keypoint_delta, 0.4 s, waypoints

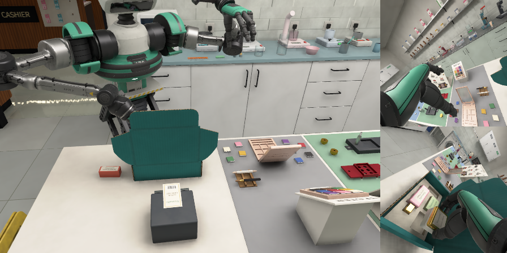R -122 511 675, 11 97 -21, 99 -8 14, 48, tips 14 -3 124, 23 60 124, 4 60 122, -10 40 66, -22 39 60. L 163 215 862, 19 91 -38, -41 42 81, 96, tips 15 12 123, 23 -106 124, 6 -106 125, -10 -40 66, -21 -39 60. Base. Camera 1485, 0 54 84, 100 0 0

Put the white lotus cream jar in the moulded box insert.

R498531499516500504487502500t500527500i499489496m500490495l500500500 L500500500 B500500500
